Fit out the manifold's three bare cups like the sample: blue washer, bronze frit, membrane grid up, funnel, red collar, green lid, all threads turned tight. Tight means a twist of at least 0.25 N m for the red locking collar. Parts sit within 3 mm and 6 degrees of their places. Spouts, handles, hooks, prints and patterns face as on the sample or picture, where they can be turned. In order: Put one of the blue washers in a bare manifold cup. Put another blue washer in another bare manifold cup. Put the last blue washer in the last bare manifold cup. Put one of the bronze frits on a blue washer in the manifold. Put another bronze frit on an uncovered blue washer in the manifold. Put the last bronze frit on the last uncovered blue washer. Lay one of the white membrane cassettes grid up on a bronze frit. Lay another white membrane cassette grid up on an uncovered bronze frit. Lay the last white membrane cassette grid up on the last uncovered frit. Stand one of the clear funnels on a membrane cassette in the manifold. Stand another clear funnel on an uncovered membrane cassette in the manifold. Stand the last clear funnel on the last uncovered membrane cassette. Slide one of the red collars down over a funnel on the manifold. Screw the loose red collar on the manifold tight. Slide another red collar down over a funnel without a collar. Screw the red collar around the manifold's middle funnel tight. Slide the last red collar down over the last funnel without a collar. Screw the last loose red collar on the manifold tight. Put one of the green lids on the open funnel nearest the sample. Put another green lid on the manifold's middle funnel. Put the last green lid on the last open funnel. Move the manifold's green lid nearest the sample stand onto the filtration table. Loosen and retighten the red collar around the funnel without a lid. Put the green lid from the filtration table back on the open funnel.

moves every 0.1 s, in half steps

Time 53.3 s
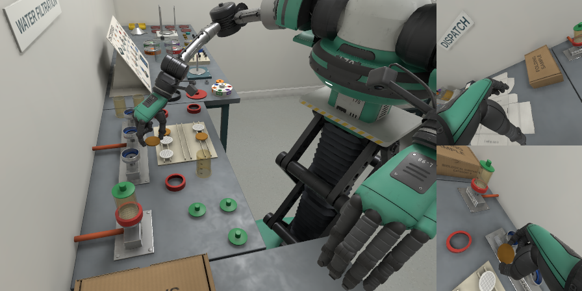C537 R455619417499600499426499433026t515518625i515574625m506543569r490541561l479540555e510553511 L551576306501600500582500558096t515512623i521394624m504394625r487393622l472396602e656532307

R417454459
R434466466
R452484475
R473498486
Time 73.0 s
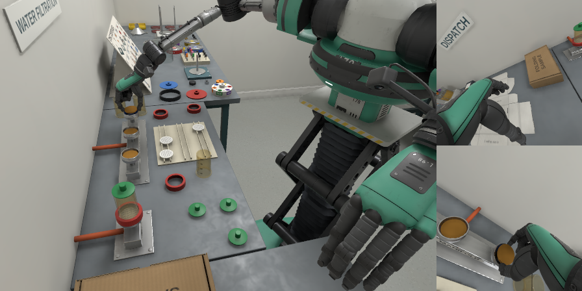C537 R426623471498600500402498482027t515517624i515573626m506543569r490541561l479540555e516542520 L551576306501600500582500558096t515512623i521394624m504394625r487393622l472396602e656532307

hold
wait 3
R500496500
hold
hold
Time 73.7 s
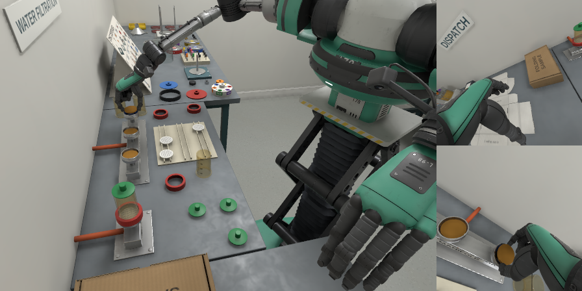C537 R426623471498600500402498482027t515517624i515573626m506543569r490541561l479540555e516542520 L551576306501600500582500558096t515512623i521394624m504394625r487393622l472396602e656532307

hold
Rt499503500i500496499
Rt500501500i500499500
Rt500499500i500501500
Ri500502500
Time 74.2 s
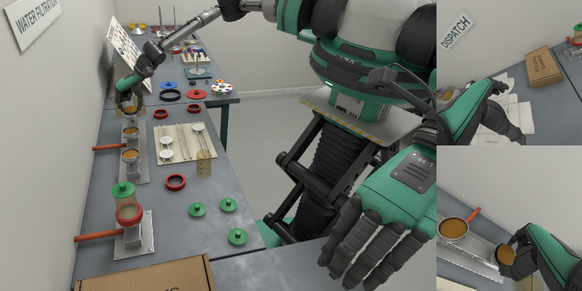C537 R426623471498600500402498482028t514516624i515573626m506543569r490541561l479540555e516542520 L551576306501600500582500558096t515512623i521394624m504394625r487393622l472396602e656532307

Rt500498500i500502500
Rt500496500i500505500m500500501r500500501l500500501
Rt500497500i500506500m500500503r500500502l500500502
R500500500t501500500m500500504l500499503
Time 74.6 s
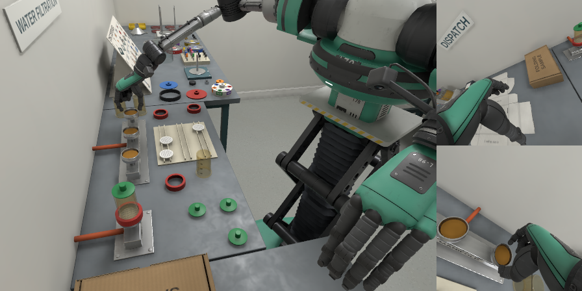C537 R426623471498600500402498482033t514513624i515578626m506543570r490541562l478540556e516542520 L551576306501600500582500558096t515512623i521394624m504394625r487393622l472396602e656532307

Ri500502500m500500504r500500502
Rr500500502
Rr500500502l501500501
Rr500500502
hold
Rl500500501
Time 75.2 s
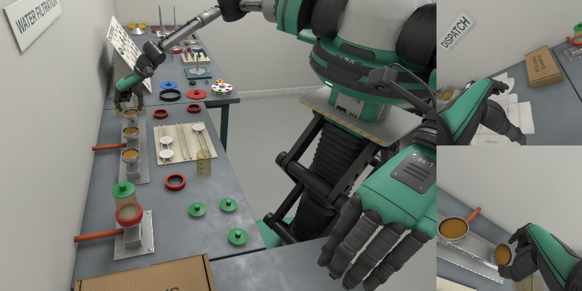C537 R426623471498600500402498482033t515514624i515580626m506543574r490541566l479539559e516542520 L551576306501600500582500558096t515512623i521394624m504394625r487393622l472396602e656532307

hold
R500498500t500498500i501502500
R502488500
R508478499500502500500i500501500
R530472500500504500500
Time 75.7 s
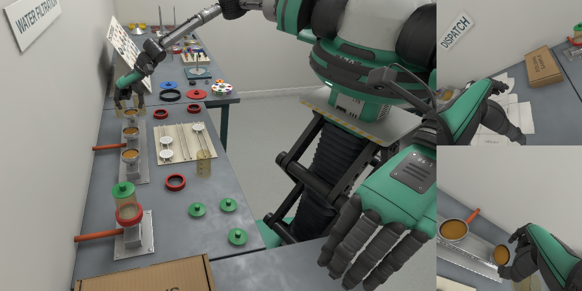C537 R427620471498600500402498482035t515512624i515582626m506543574r490541566l479539560e516540520 L551576306501600500582500558096t515512623i521394624m504394625r487393622l472396602e656532307

R556474500500504500500
R582486501500504500500
R598504500500506500500e531432518
R606516499500508500500e531446516
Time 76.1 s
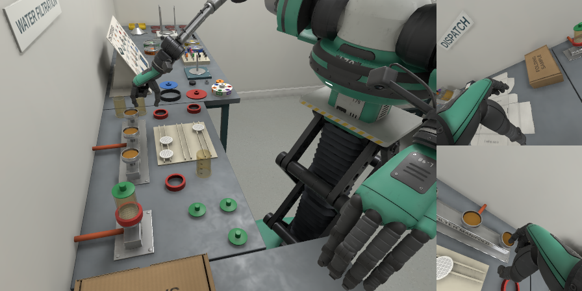C537 R444619471497600500401498486035t515512624i515582626m506543574r490541566l479539560e521526524 L551576306501600500582500558096t515512623i521394624m504394625r487393622l472396602e656532307

R606520499498508500500
R606518501498506498500
R608522501500506498500
R606520499500506498500
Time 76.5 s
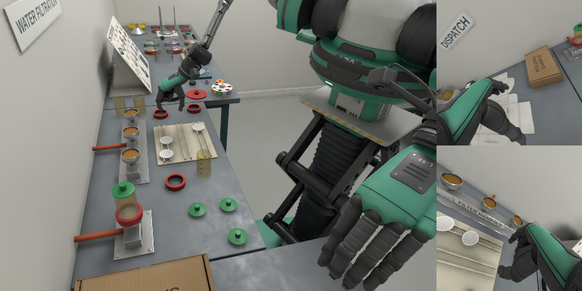C537 R465623472497600500400497491035t515512624i515582626m506543574r490541566l479539560e526518526 L551576306501600500582500558096t515512623i521394624m504394625r487393622l472396602e656532307

R604520499500508500500
R598522500
R588522500500506498500
R564524500
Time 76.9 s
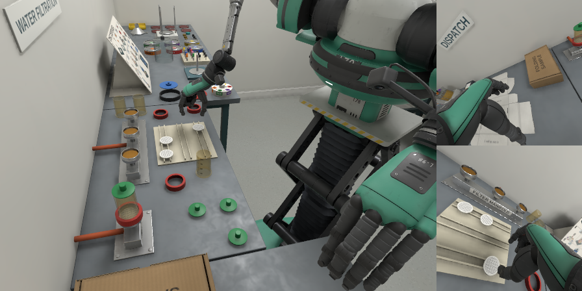C537 R485627472498600500400498495035t515512624i515582626m506543574r490541566l479539560e529516528 L551576306501600500582500558096t515512623i521394624m504394625r487393622l472396602e656532307

R540524499500504498500
R518518499
R506508500
hold
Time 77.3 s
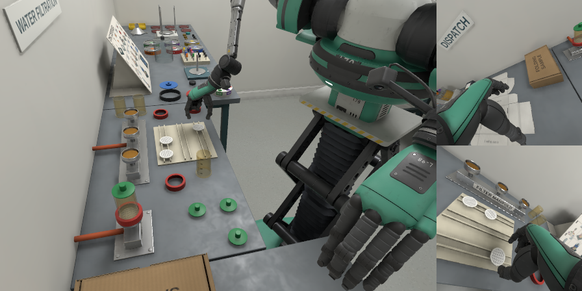C537 R488630472498600500400498496035t515512624i515582626m506543574r490541566l479539560e528518528 L551576306501600500582500558096t515512623i521394624m504394625r487393622l472396602e656532307

hold
R500516500
R498532500
R498540500500498500500
R498538500
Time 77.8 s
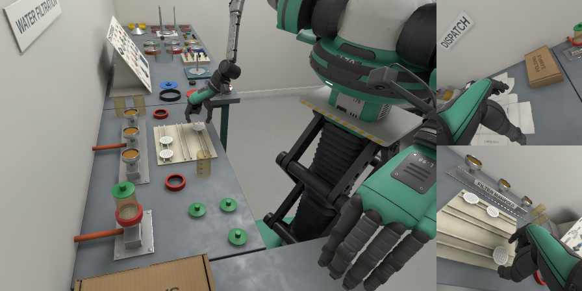C537 R488635472498600500400498496035t515512624i515582626m506543574r490541566l479539560e526522527 L551576306501600500582500558096t515512623i521394624m504394625r487393622l472396602e656532307

R500532498
R500524500
R500514500
R500508500
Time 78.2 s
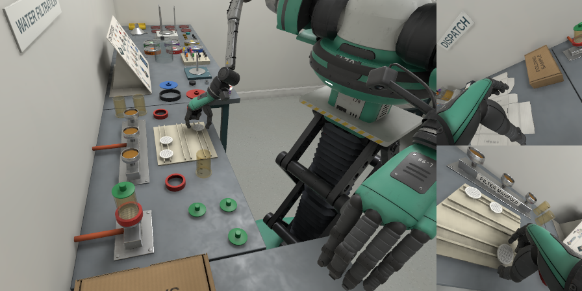C537 R488640472498600500400498495035t515512624i515582626m506543574r490541566l479539560e524527527 L551576306501600500582500558096t515512623i521394624m504394625r487393622l472396602e656532307

R500504500
hold
hold
hold
Rt500505500i500495500
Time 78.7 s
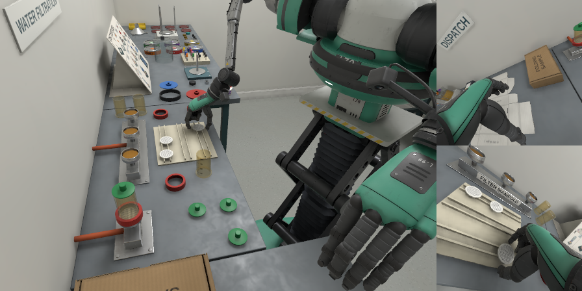C537 R488641472498600500400498495035t515512624i515582626m506543574r490541566l479539560e524527527 L551576306501600500582500558096t515512623i521394624m504394625r487393622l472396602e656532307

hold
Rt500505500i500495500
Rt500504500i500495500
Rt500504500
Rt500499500i500498500
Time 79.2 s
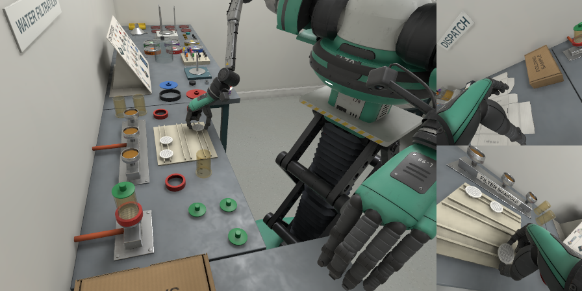C537 R488641472498600500400498495027t515518624i515575626m506543574r490541566l479539560e524527527 L551576306501600500582500558096t515512623i521394624m504394625r487393622l472396602e656532307

Rt500501500i500496499m500500499r500500499l500500499
Rm500500498r500500498l500500498
Rt500504500r500500497
Rm500500498l500500498
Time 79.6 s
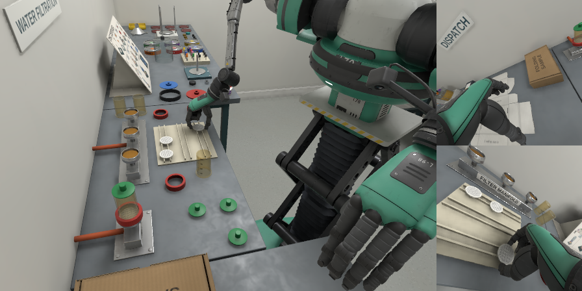C537 R488641472498600500400498495027t515517625i515574625m506543572r490541563l478539558e524527527 L551576306501600500582500558096t515512623i521394624m504394625r487393622l472396602e656532307

hold
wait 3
R500498500
hold
R500496500
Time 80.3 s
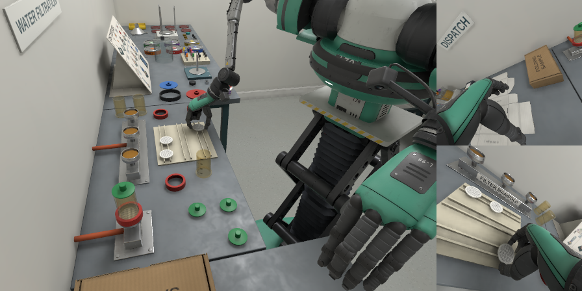C537 R488641472498600500400498495026t515517625i515574625m506543571r490541563l478539557e524527527 L551576306501600500582500558096t515512623i521394624m504394625r487393622l472396602e656532307

R500494500
R500488500
R496482500
R480472499
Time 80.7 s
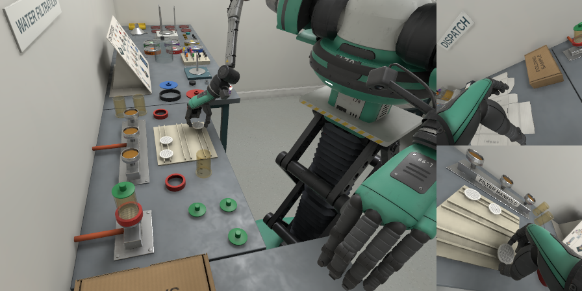C537 R487638472498600500400498495026t515517625i515574625m506543571r490541563l478539557e525525527 L551576306501600500582500558096t515512623i521394624m504394625r487393622l472396602e656532307

R460464501500498500500
R436462502500496500500
R418466503
R408468502500496500500
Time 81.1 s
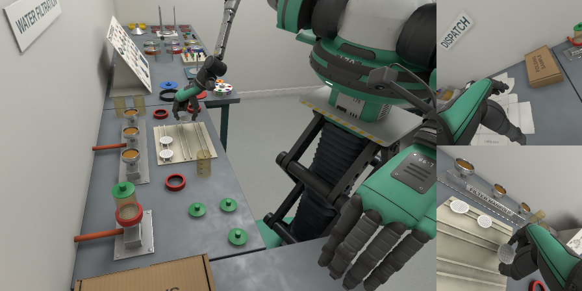C537 R474631472498600500400498493026t515517625i515574625m506543571r490540563l478539557e526522527 L551576306501600500582500558096t515512623i521394624m504394625r487393622l472396602e656532307

R406468502500496500500
R408468502500496500500
R410466500500496500500
R410464500500496502500
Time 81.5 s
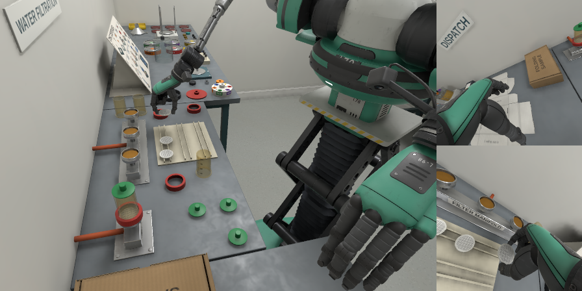C537 R455624472499600500400499490026t515517625i515574625m506543571r490541563l478539557e524523526 L551576306501600500582500558096t515512623i521394624m504394625r487393622l472396602e656532307

R410462500500496502500
R412462500500496500500
R414460500500496500500
R418460499500496500500
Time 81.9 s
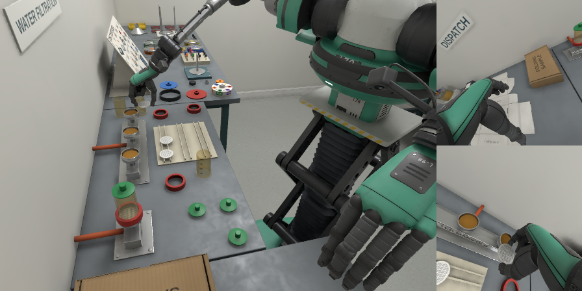C537 R437617471499600500401499488026t515517625i515574625m506543571r490541563l478539557e521529524 L551576306501600500582500558096t515512623i521394624m504394625r487393622l472396602e656532307

R426464499500496502500
R444480500500496502500
R464496500
R482504499
